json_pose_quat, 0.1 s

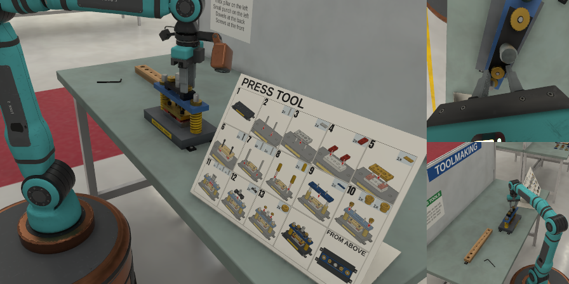R 284 -426 1024, 0 0 -100, 99 17 0, 34. Base. Camera -568 -1053 1418, 74 47 -48, 54 -84 3
{"arm": {"position": [0.284, -0.426, 1.024], "rotation": [0.003, -0.645, -0.764, 0.000], "gripper": 0.034}, "base": [0.000, 0.000, 0.000]}

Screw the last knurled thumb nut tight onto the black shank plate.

{"arm": {"rotation": [0.000, -0.378, -0.926, -0.002]}}
